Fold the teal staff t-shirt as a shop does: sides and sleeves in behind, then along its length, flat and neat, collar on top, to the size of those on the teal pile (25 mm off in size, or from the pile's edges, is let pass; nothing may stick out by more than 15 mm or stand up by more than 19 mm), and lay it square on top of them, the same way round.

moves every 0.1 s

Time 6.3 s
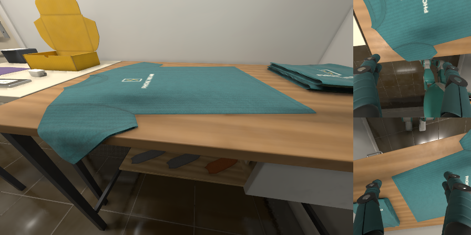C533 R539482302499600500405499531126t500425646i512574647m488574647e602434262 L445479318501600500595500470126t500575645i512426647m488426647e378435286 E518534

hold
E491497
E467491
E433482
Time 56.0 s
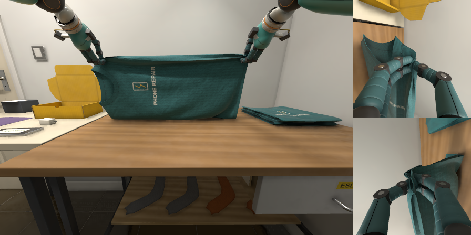C515 R571474396500547588494588453000t500495642i512508645m488508645e605475285 L415473395499547588500412547000t500508643i512493644m488492645e382453276 E500515

R500515483498500500500 L499515482498500500500
R500518480498500500500 L500517480498500500500
R500520477497500500500 L500519477497500500500
R500521475497500500500 L500520475497500500500
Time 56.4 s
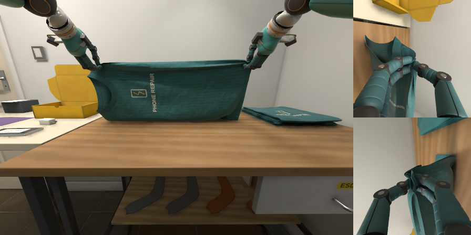C515 R571482387500550586494586450000t500495642i512508645m488508645e611478279 L415481386499550586500414550000t500507643i512493645m488492645e377454271 E500515

R500522474497500500500 L499522474497500500500
R500522474497500500500 L500522474497500499500
R501523475497500500500 L500522474497500499500
R500523475497500500500 L500523475497500500500
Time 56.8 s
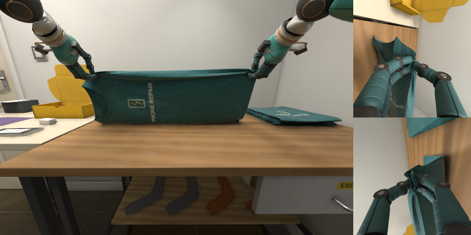C515 R571492376500554584494584446000t500495642i512508645m488508645e617481272 L415491375499554584499416554000t500507643i512493645m488492645e371455264 E500515

R500523475496500500500 L500523475496500500500t500478487e491499487
R500524475496500500500 L500523475496500500500e493498487
R501524476497500500500 L500523475497500500500m500518491e493500488
R501525476497500500500 L500525475497500500500e494501489
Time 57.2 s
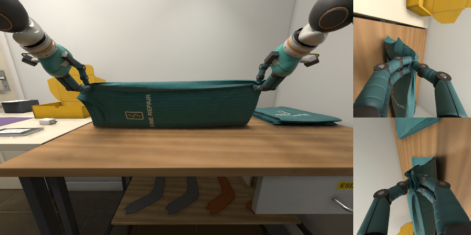C515 R571502365500558582494581442000t500495642i512508645m488508645e622483265 L415501364499558582500418558000t500507643i512493645m488492645e368455259 E500515

R500522476497500500500 L499522476497500500500e494501489
R500524475497500500500 L500523475497500500500
R500524476497500500500 L500524475497500500500
R500523476497500500500 L500523475497500500500
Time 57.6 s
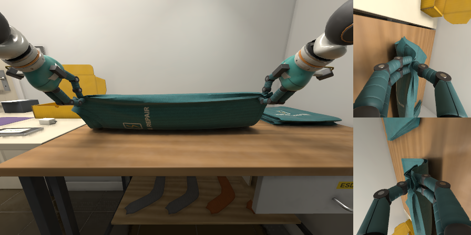C515 R571512354500561579494579439000t500495642i512508645m488508645e626484258 L415511353499561579500421561000t500507643i512493645m488492645e365456254 E500515

R500524476496500500500 L500523476496500500500
R501523476496500500500 L500522476496500500500
R501522477496500500500 L500521476496500500500
R500520478497500500500 L500520477496500500500
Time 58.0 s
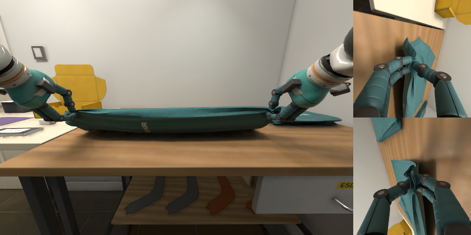C515 R571522343499565576494576435000t500495642i512508645m488508645e629485252 L415521342499565576500424565000t500507643i512493645m488492645e364457250 E500515

R500519479497500500500 L500519479497500500500
R500518480497500500500 L500517481497500500500
R500515483497500500500 L500515482497500500500
R500513485497500500500e501505493 L500513484497500500500
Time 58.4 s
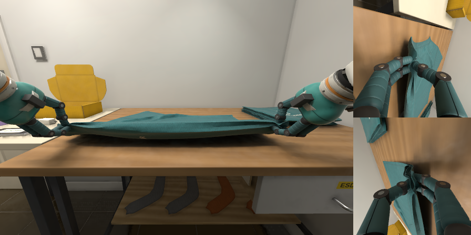C515 R571530335499568573494573432000t500495642i512508645m488508645e631485248 L415529333499568573500427568000t500507643i512493645m488492645e362458247 E500515

R500511488497500500500e502504494 L500510488
R500509490 L500508491498500500500
R500506493 L500506493
R500503496499500500500 L500503496
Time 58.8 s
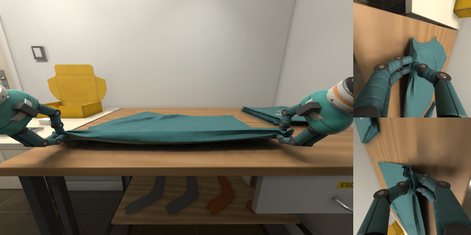C515 R571534330499570571494571430000t500495642i512508645m488508645e632486246 L415532329499570571500429570000t500507643i512493645m488492645e362459246 E500515

L500502498
hold
hold
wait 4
R500502499 L500502499
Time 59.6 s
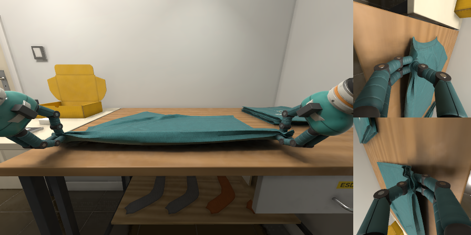C515 R571534330499571571494571429000t500495642i512508645m488508645e632486246 L415533328499570571500429570000t500507643i512493645m488492645e362459246 E500515

R500505498 L500505498
R500508497 L500507497
R500509497 L500508496
R500509497 L501509496
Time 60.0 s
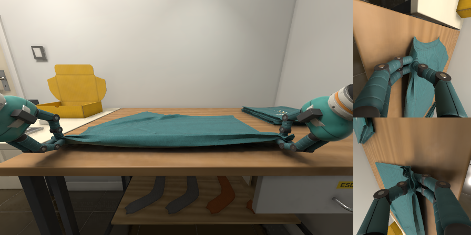C515 R570537329499571571494571429000t500495642i512508645m488508645e632487245 L415536327499570571500429570000t500507643i512493645m488492645e362460247 E500515

R500508496 L500509497
R500506497 L500506498
R500504498 L500504498
Rt500513493i500488494m500488494 Lt500485492i500511495m500512495
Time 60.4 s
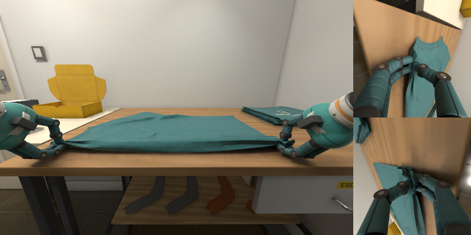C515 R570540328499571571494571429000t500495642i512508645m488508645e632489244 L416539326499570571500429570000t500507643i512493645m488492645e362462247 E500515

Rt500500501i500499499m500499499 Lt500498499i500501499m500501499
Rt500490504i500506502m500506502 Lt500508503i500493502m500494502
Rt500489504i500508502m500507502 Lt500510503i500492502m500493502
Rt500488503i500508502m500507501 Lt500510503i500492502m500493502
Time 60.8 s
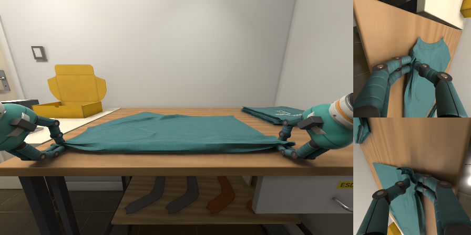C515 R570540328499571571494571429007t500488645i512511646m488512646e632489244 L416539326499570571500429570007t500512645i512488646m488488646e362462247 E500515

Rt500495501i500505501m500504500 Lt500505501i500496501m500496501
Rt500499500i500504501m500501500 Lt500501500
Rt500499500i500507501m500503501 Lt500502499i500495500m500494500
Rm500504501 L500500500t500502500
R500499499t500497500i500510501m500506500 L500499499t500503500i500493501m500492500
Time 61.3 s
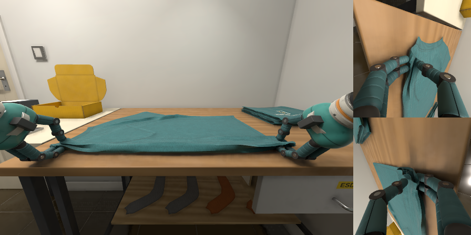C515 R571540328499571571494571430016t500482646i512515646m488516647e632489244 L416538326499570571500429570016t500518645i512485646m488485646e362462247 E500515

Rt500496500i500511501m500507500 L500499499t500503500i500492501m500491501
R500499499i500510501m500506500 L500498499t500504500i500490501m500489501
R500499499t500496500i500512500m500506500 Lt500504500i500490501m500489501
R500499499t500496500i500512500m500505500 L500499499t500504500i500490500m500489500
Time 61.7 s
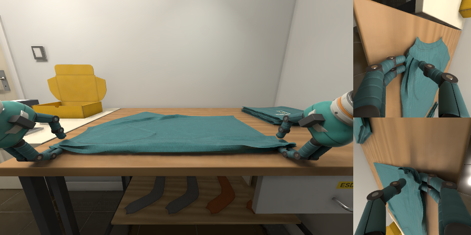C515 R571539327499571571494571429026t500478646i512521646m488522647e632488244 L415537326499570571500429570027t500522645i512477647m488477646e362461247 E500515

R499499499t500495500i500513500m500504500 L500499498t500504500i500491500m500490500
R499499499t500496500i500512500 L500499498t500505500i500491500m500489500
R500500498t500495500i500512500m500503500 L500499499t500505500i500491500m500490500
R500500498t500496500i500512500m500503500 L500499499t500506500i500490500m500489500
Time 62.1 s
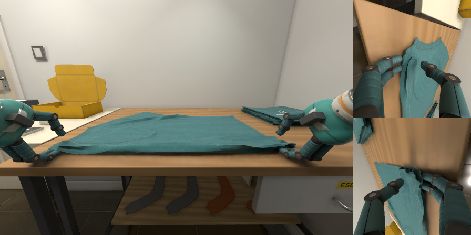C515 R571538327499571571494571429037t500473646i512528646m488526647e632487244 L415536326499570571500429570040t500527646i512471646m488470646e362460246 E500515

R500499499t500495500i500513501m500504500 L501499499i500491500
R499499499 Lm500492501
hold
L500501499i500496500m500495501e499505498
